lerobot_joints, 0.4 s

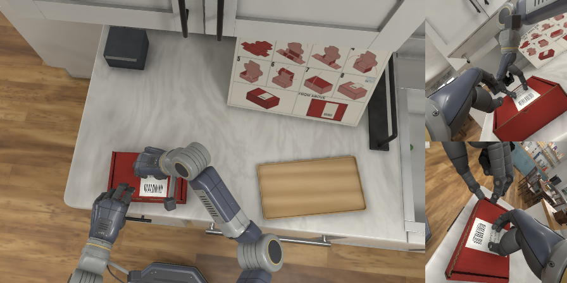R joints 14 64 -50 77 75 -87 -35, 512 16 1006, 0 2 -100, 11 99 2, 31, tips 14 24 125, 24 69 125, 7 70 126, -10 40 66, -22 39 59. L joints -9 3 -29 137 -33 -66 21, 440 61 1067, 68 -7 -73, -72 11 -68, 16, tips 16 -32 124, 24 -62 125, 6 -62 125, -10 -40 66, -21 -39 60. Torso joints 579. Base. Camera 320 -167 1990, 30 3 -95, 11 -99 1
{"right_j1.pos": 14.3, "right_j2.pos": 64.4, "right_j3.pos": -49.7, "right_j4.pos": 76.9, "right_j5.pos": 74.8, "right_j6.pos": -87.3, "right_j7.pos": -35.1, "right_grip.pos": 32, "right_thumb_x.pos": 14.2, "right_thumb_y.pos": 23.7, "right_thumb_z.pos": 124.7, "right_index_x.pos": 23.6, "right_index_y.pos": 69.4, "right_index_z.pos": 125.5, "right_middle_x.pos": 6.8, "right_middle_y.pos": 69.7, "right_middle_z.pos": 125.7, "right_ring_x.pos": -9.9, "right_ring_y.pos": 40.3, "right_ring_z.pos": 66.2, "right_little_x.pos": -21.6, "right_little_y.pos": 39.2, "right_little_z.pos": 59.4, "left_j1.pos": -8.8, "left_j2.pos": 3.4, "left_j3.pos": -29.4, "left_j4.pos": 136.8, "left_j5.pos": -33.1, "left_j6.pos": -66.0, "left_j7.pos": 21.2, "left_grip.pos": 16, "left_thumb_x.pos": 15.6, "left_thumb_y.pos": -31.5, "left_thumb_z.pos": 123.9, "left_index_x.pos": 23.5, "left_index_y.pos": -62.3, "left_index_z.pos": 125.2, "left_middle_x.pos": 5.9, "left_middle_y.pos": -61.8, "left_middle_z.pos": 125.0, "left_ring_x.pos": -9.8, "left_ring_y.pos": -40.0, "left_ring_z.pos": 66.1, "left_little_x.pos": -21.1, "left_little_y.pos": -38.7, "left_little_z.pos": 59.8, "t1.pos": 579.4, "forward.pos": 0.0, "left.pos": 0.0, "turn_left.pos": 0.0}

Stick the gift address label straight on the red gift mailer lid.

{"right_j1.pos": 14.9, "right_j2.pos": 63.8, "right_j3.pos": -49.7, "right_j4.pos": 78.7, "right_j5.pos": 74.7, "right_j6.pos": -87.8, "right_j7.pos": -34.1, "right_grip.pos": 31, "right_thumb_x.pos": 15.2, "right_thumb_y.pos": 24.2, "right_thumb_z.pos": 124.5, "right_index_x.pos": 23.8, "right_index_y.pos": 68.9, "right_index_z.pos": 125.2, "right_middle_x.pos": 5.8, "right_middle_y.pos": 68.9, "right_middle_z.pos": 125.8, "right_ring_x.pos": -10.0, "right_ring_y.pos": 40.3, "right_ring_z.pos": 66.3, "right_little_x.pos": -21.4, "right_little_y.pos": 39.2, "right_little_z.pos": 59.5, "left_j1.pos": 11.1, "left_j2.pos": 22.4, "left_j3.pos": -11.4, "left_j4.pos": 137.5, "left_j5.pos": 19.2, "left_j6.pos": -89.9, "left_j7.pos": -4.2, "left_grip.pos": 17, "left_thumb_x.pos": 15.4, "left_thumb_y.pos": -31.5, "left_thumb_z.pos": 123.9, "left_index_x.pos": 23.6, "left_index_y.pos": -61.7, "left_index_z.pos": 125.2, "left_middle_x.pos": 5.9, "left_middle_y.pos": -61.4, "left_middle_z.pos": 124.9, "left_ring_x.pos": -9.9, "left_ring_y.pos": -40.0, "left_ring_z.pos": 65.4, "left_little_x.pos": -20.9, "left_little_y.pos": -38.6, "left_little_z.pos": 59.9, "t1.pos": 579.4, "forward.pos": -0.1, "left.pos": 0.1, "turn_left.pos": 0.0}
